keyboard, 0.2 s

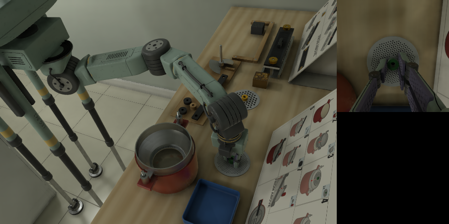R 79 702 466, 7 99 15, 89 0 -45, 20. Base. Camera 728, -11 71 69, 99 16 0

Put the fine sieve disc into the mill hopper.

> r23 x20
